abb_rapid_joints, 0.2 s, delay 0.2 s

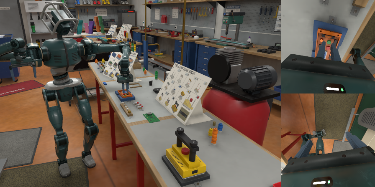R joints 109 75 -86 118 -74 108 -134, 358 -333 232, 0 0 -100, 0 -100 0, 110. L joints 97 47 -108 83 -84 77 21, 526 288 56, 0 0 -100, -25 -97 0, 18. Torso joints 392. Base. Camera 1859 -481 622, -77 52 -36, 56 83 -1
T_ROB_R: MoveAbsJ [109.4,74.6,-85.5,117.5,-74.1,107.8,-134.3], vmax, fine, tool0;
T_ROB_R: g_MoveTo 110.0;
T_ROB_L: MoveAbsJ [96.9,46.6,-108.4,83.4,-83.6,77.4,20.6], vmax, fine, tool0;
T_ROB_L: g_MoveTo 18.3;
Set_torso [392.4];
Set_base [0.0,0.0,0.0];

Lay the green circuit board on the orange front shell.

T_ROB_L: MoveAbsJ [98.3,47.5,-107.6,81.3,-82.6,80.1,17.1], vmax, fine, tool0;
T_ROB_L: g_MoveTo 44.3;
